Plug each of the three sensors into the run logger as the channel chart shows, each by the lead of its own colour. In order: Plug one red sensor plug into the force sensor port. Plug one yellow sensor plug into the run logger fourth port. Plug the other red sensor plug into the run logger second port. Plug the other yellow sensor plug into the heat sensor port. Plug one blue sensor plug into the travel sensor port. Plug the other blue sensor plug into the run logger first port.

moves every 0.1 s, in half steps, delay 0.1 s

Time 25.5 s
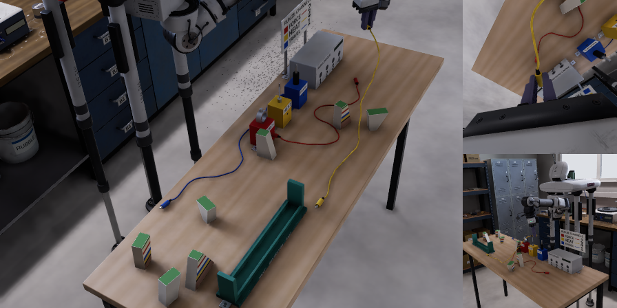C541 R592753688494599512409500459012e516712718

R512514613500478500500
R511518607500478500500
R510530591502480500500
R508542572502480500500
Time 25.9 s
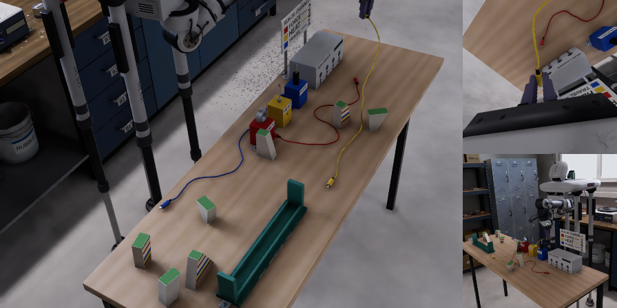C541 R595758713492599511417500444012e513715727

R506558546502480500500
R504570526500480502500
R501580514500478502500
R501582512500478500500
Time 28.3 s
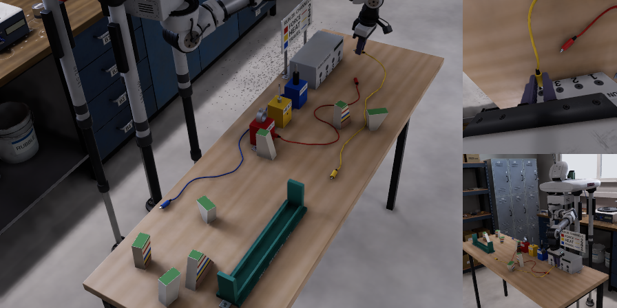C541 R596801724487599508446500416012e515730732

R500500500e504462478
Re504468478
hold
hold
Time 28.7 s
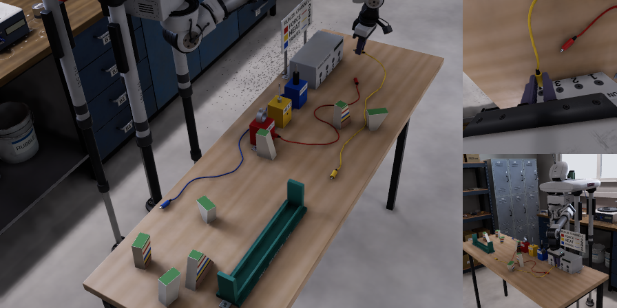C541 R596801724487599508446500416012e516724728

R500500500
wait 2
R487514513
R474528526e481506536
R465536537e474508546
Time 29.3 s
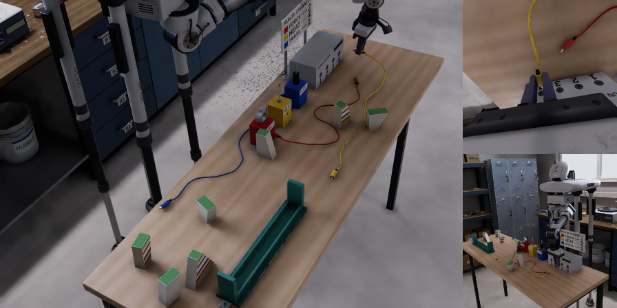C541 R595802724486599508446500416012e515724729

R467536537e474508542
R474526526e481504530
R485514513e488506519
R489506509502498500500e491508517
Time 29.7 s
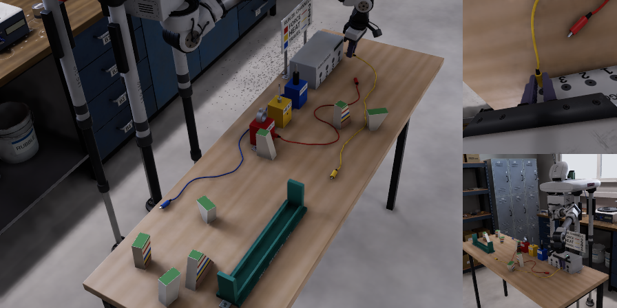C541 R588809731487599508446499416012e510726738

R489506509e491510517
R489506511
R489506509
R489502509
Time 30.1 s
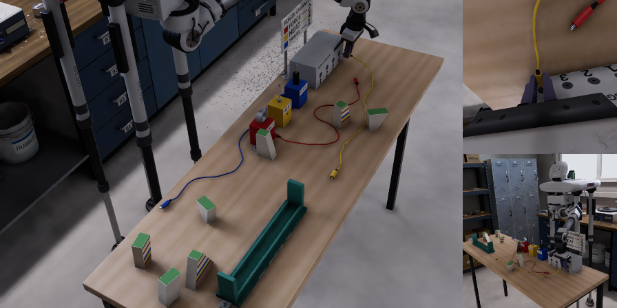C541 R586811733487599509447500415012e508727741

R489500507
R489500509
R487500509
R481500514502500502500
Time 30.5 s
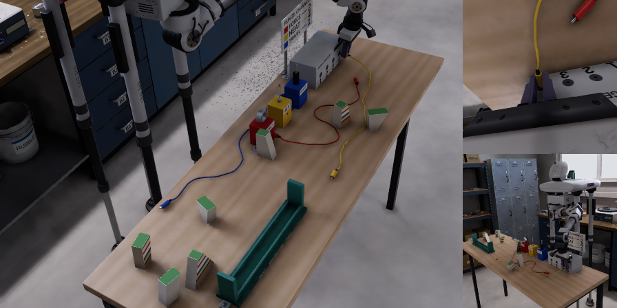C541 R584811734487599508447500415012e506726743

R475500516
R472500519
R468500521
hold
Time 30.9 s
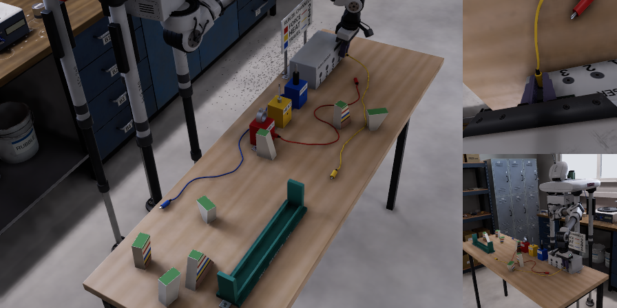C541 R583811735489599508446501416012e504724744

hold
R471500517
hold
hold
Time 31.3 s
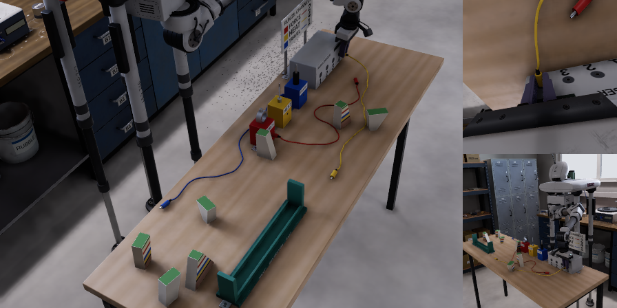C541 R583811735490599508446502416012e503724745

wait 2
R471500517
R479500512
R487500507
R494500503
R500500500
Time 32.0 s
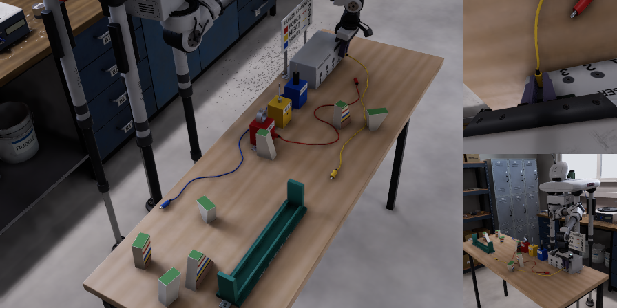C541 R583811735488599509447501415012e505725744

R500500500
hold
hold
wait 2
R502498496
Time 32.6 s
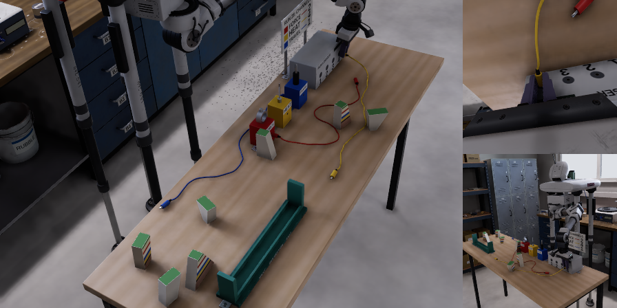C541 R583811735486599509447501415012e506725743

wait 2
R502498496498500500518
R502498498498500500524
R502492496500502500500
R503482494500508498500
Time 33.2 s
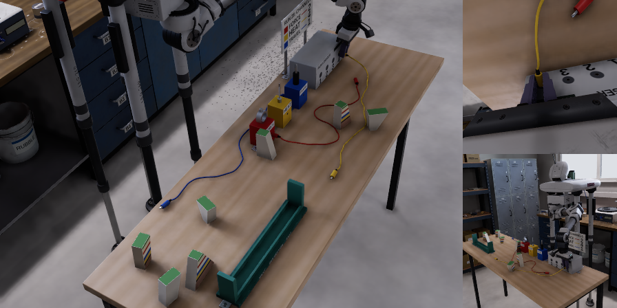C541 R583811735486599509447500415021e506726743

R509462489500520498500
R514446481498532498500
R520442452498546500500
R524452426500556500500
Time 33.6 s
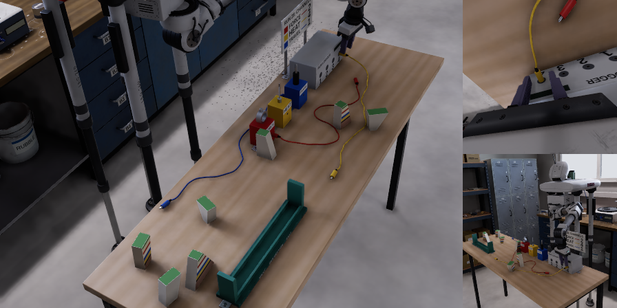C541 R586801730489599511430500429036e506721741

R523472400500560500500
R520494390502560500500
R519516400502558500500
R515534420502558500500
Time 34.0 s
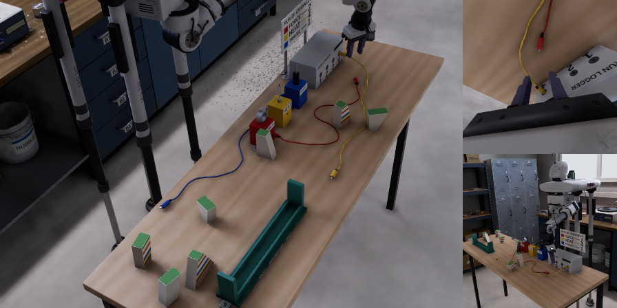C541 R590798709495599515406501465036e511720733

R508548455502550502500
R504552478502542502500
R502540496502528500500
R502524498500516500500
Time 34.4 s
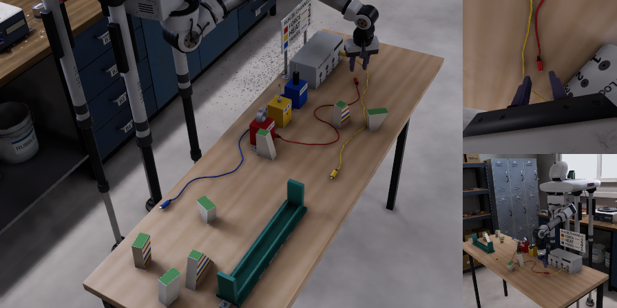C541 R592808703499598518400500495036e514725731

hold
R500502500
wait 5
R498500502
hold
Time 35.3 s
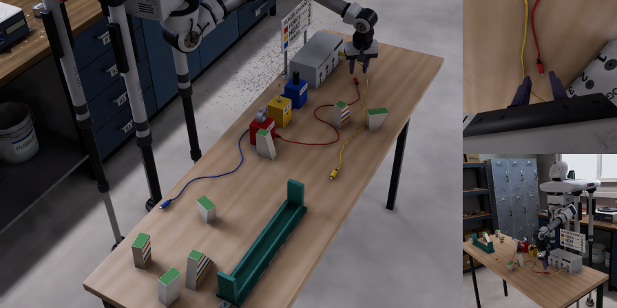C541 R592809703499598518400500497036e514725731

hold
hold
R500506500500500500494
R498514500
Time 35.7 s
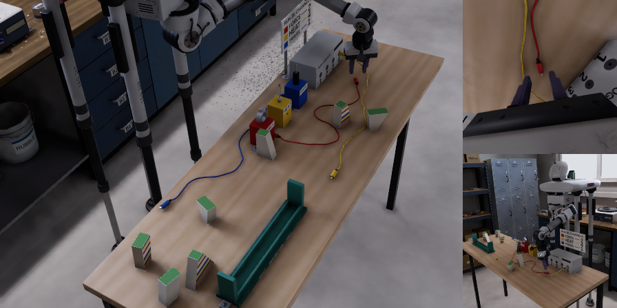C541 R591809703499598518400500497036e514725731

R498532502
R496544502
R498546502
R498536502
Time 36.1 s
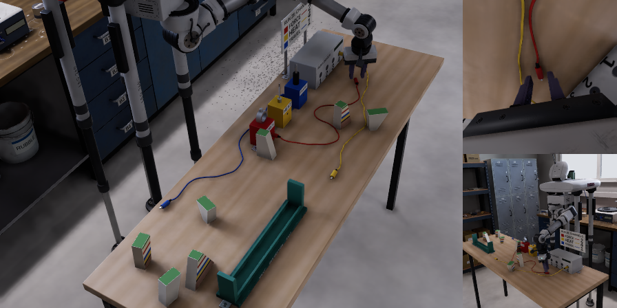C541 R591817704499598518400500497030e515729732

R500524500500500498500
R500512500
hold
hold
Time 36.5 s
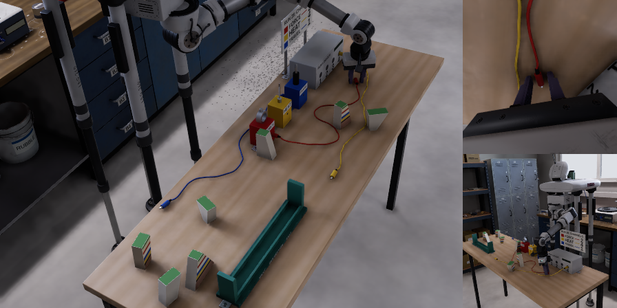C541 R591820704500598518400500497030e515731732

R500500500500500500470
hold
hold
hold
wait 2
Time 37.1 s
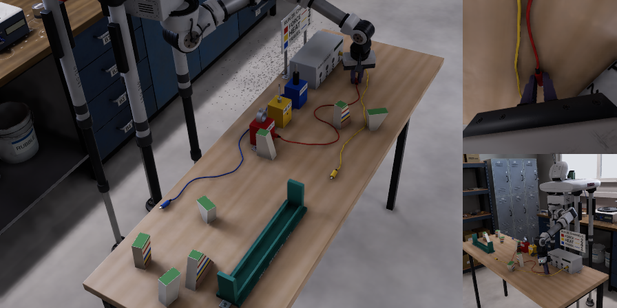C541 R591820704500598518400500497012e515731732

hold
R500492500
R500484500
R500466500
R500454498
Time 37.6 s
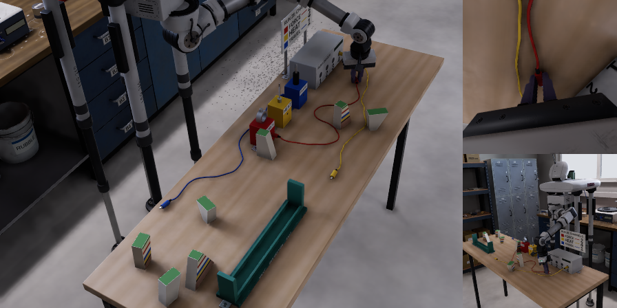C541 R591818704500598518400500497012e515729732

R500458498
R500474500
hold
hold
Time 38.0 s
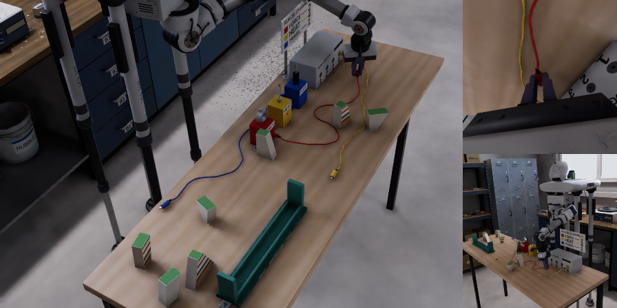C541 R591811704500598518400501497012e514726732

R500500500
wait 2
R496500500500498500500
R490500501500494500500
R478502504498480500500
R468502505496464500500
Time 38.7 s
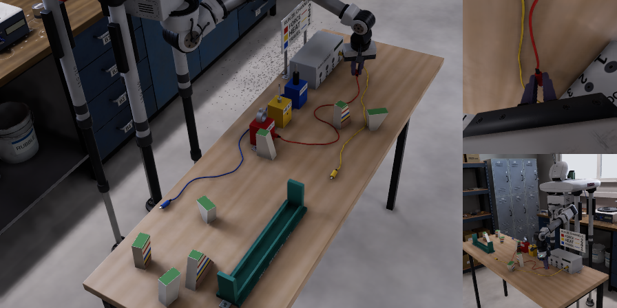C541 R589811704499598517400501494012e513725733

R459500510496446500500
R455496514496434500500e479476518
R455496516498426500500
R459496516500426502500e480490522
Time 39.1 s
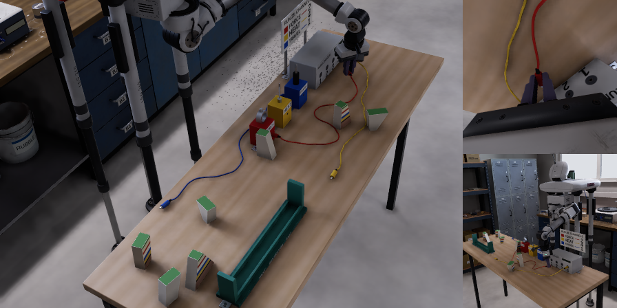C541 R581811706494599514411500455012e509721737

R463498511500432502500e482508528
R468500507500440504500e484506521
R478502504500456502500e491502511
R488500501502474502500
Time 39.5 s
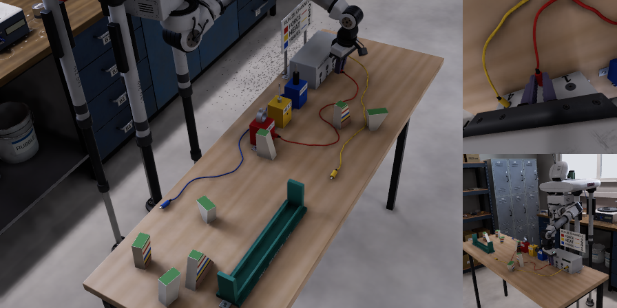C541 R574810708487599509440500420012e506721741

R494500501
R498500500500498500500
hold
hold
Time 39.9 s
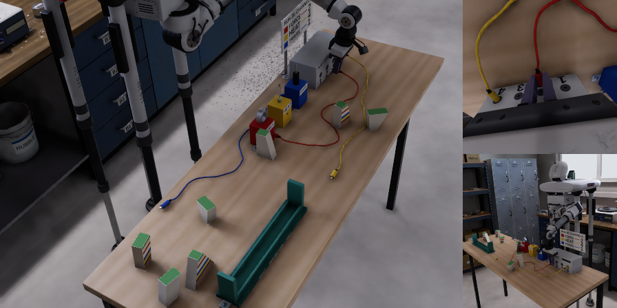C541 R573810708486599509446500416012e505721741

hold
R498500502
R497500506
R495500510
R493502513
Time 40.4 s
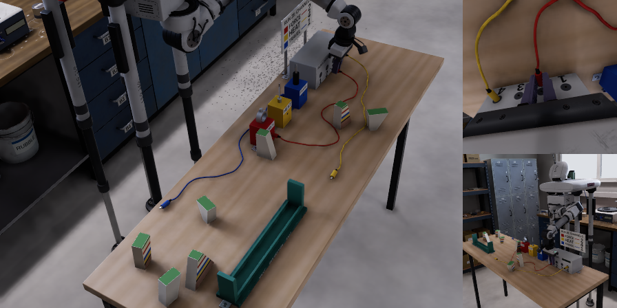C541 R572810709486599509446500416012e505721742

R493502511
R491502511
R491500509
R489500507
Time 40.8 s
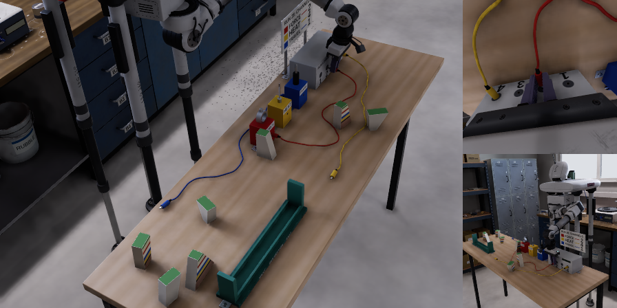C541 R570811712486599509446500416012e503720744

R489500507
R487500509
R481500514
R475502516e484508520
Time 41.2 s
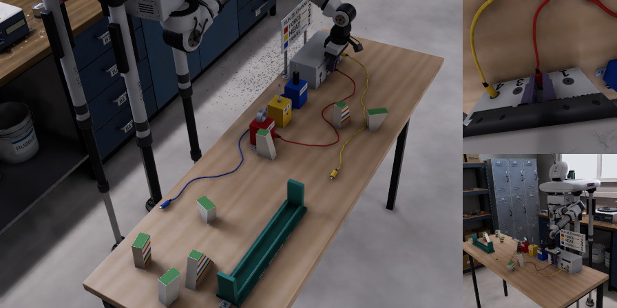C541 R569811712487599508446500416012e501720745

R472502519e482514524
R468502521e484514522
R472502519
hold
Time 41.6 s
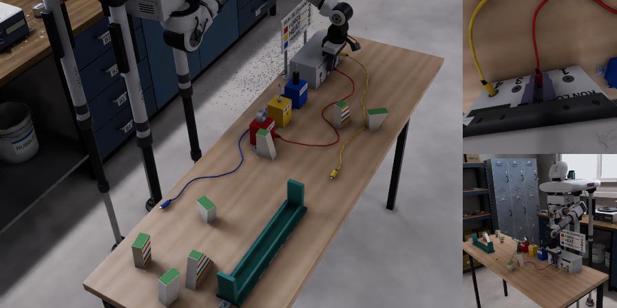C541 R568811713490599507446501416012e498722749

hold
R481502512
R489500507
R496500502
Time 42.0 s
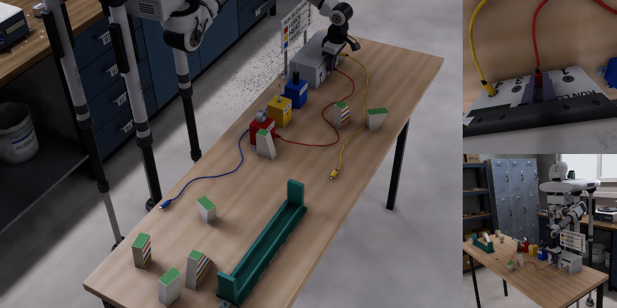C541 R568811713489599508446500416012e499722748

R500500500
R502500500
hold
hold
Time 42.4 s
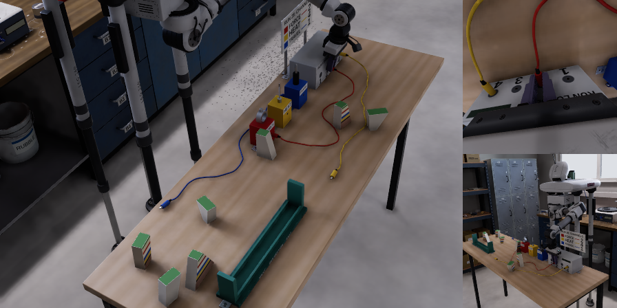C541 R568811713486599509446500416012e501723747

R500500500500500500518
R500498502500500500524
R500494500500498500500
R502482500500496498500
R506458495500488498500
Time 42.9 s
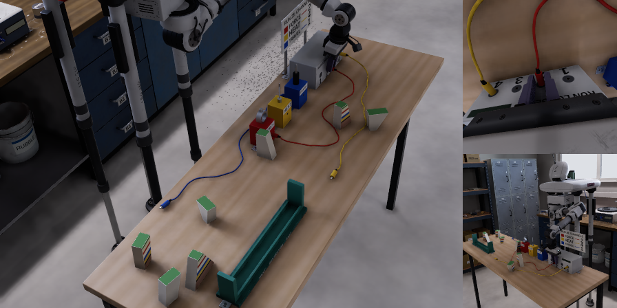C541 R568810713486599509447500415033e500722747

R509430491500482498500
R510412479500476498500e494480497
R507408465500470498500e498500502
R501430440498468498500e510506495
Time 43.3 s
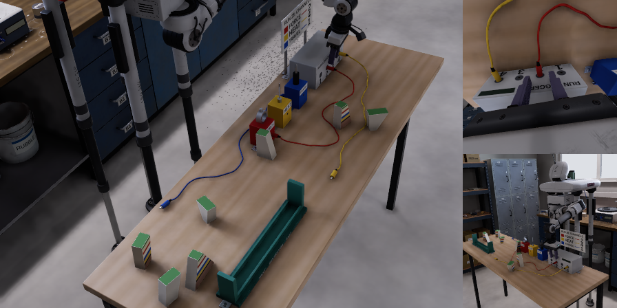C541 R570798711487599507457501410036e499718746

R494456412498466498500e518494478
R488482387500466498500e532508471
R483494373500468498500e539516464
R482500369498468500500e540510456
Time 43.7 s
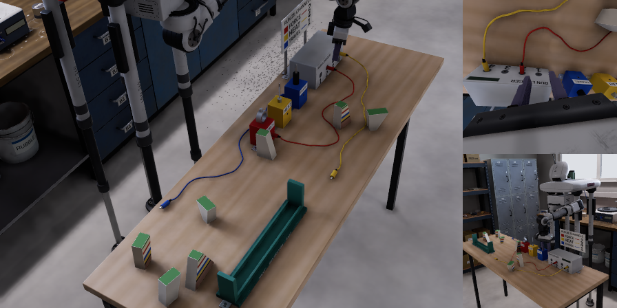C541 R569787691488599503483501402036e505720741

R482500369498466500500e541500446
R482500369500466498500e541492438
R482500369498466498500
R482500369498468500500
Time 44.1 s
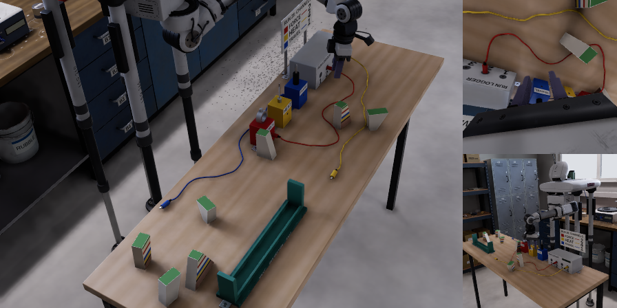C541 R565787664488599500506501400036e513719729

R482500369498468500500
R481500369498466500500
R482500369498466500500
R482500369498466500500
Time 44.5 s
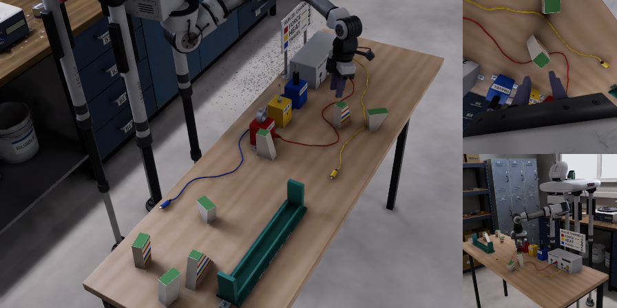C541 R561787637489599496530500404036e521718712

R482500369498466500500
R483500371498466502500
R483498371498468502500
R483500371498468502500
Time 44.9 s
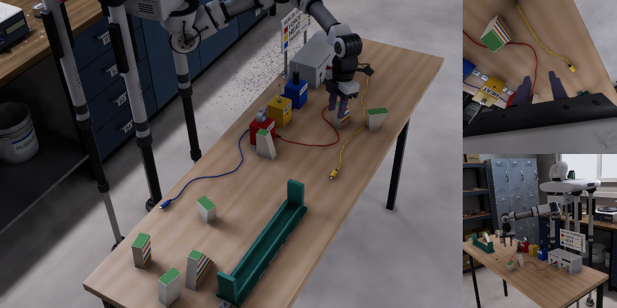C541 R558787610489599493552499414036e525718691

R483506377498468500500
R485520397496466502500
R489538421496466502500
R496562454498468502500
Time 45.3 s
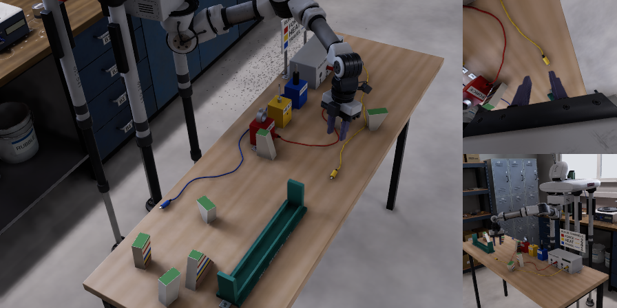C541 R555790586490599489570499429036e525722674

R500578478498470502500
R501578494498472502500
R500564498498476502500
R500542500498484500500
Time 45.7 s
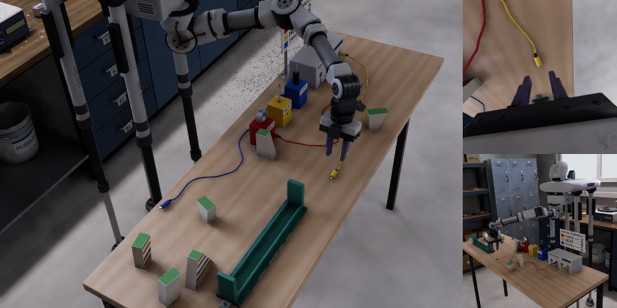C541 R554804581491599486584500445036e527728671

R500522500
R500508502500498500500
hold
hold
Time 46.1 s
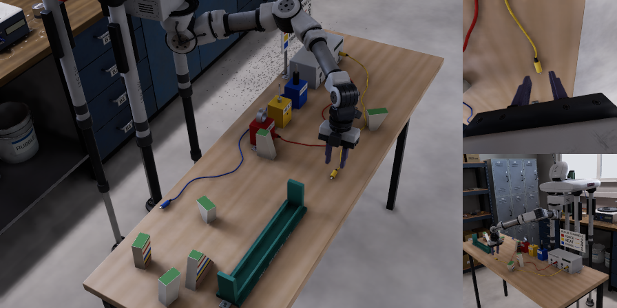C541 R554809582491599485586500450036e527729672

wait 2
R500506500500500500494
R500514500
R500532502
R500544504498498500500
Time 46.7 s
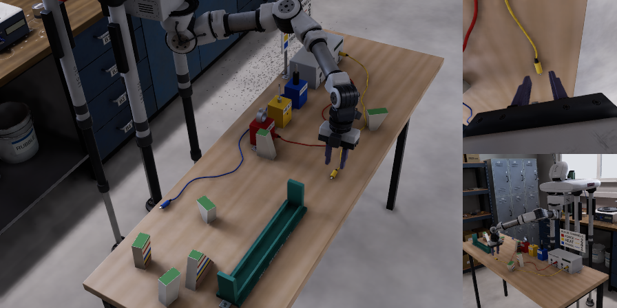C541 R554811582491599485586500450036e527731671

R498546504
R498538502
R500524500
R500514500
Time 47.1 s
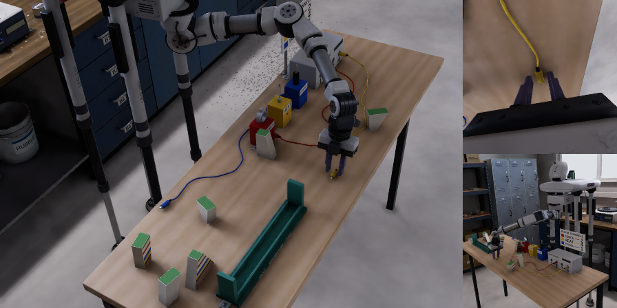C541 R554819582491598484587500451030e528735672

hold
hold
hold
R500500500500500500470
hold
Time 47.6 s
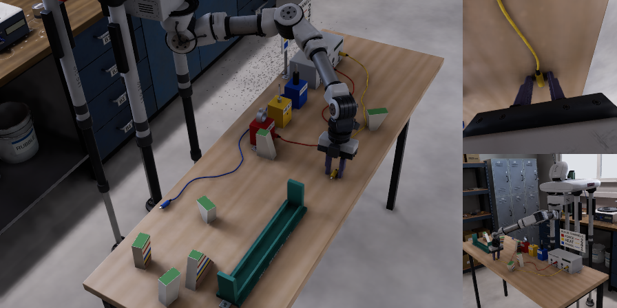C541 R554820582491598484587500450030e528735672

hold
hold
hold
hold
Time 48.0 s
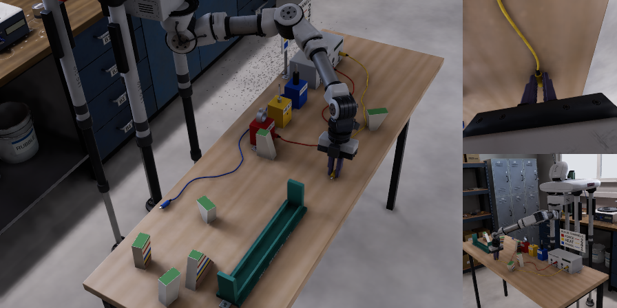C541 R554821582491598484587500450012e528735672

R500494498
R500486498
R500470496
R502450496
R502446496
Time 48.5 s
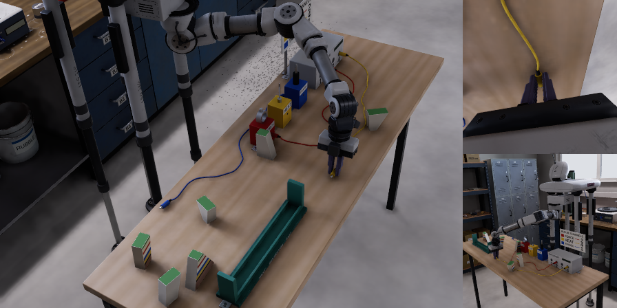C541 R554816582491598484587500450012e528732672

R500458496
R500478496
hold
hold
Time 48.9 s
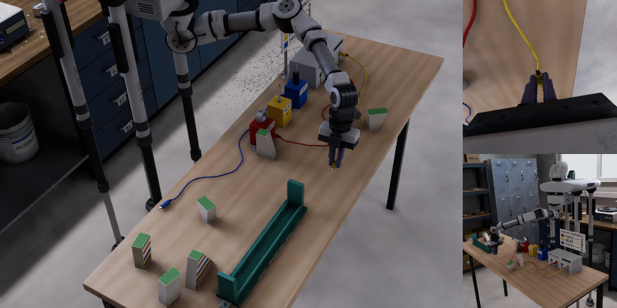C541 R554809581491598484587500451012e527729672

hold
R498496500502504500500
R496488498502510500500
R489474493502524498500
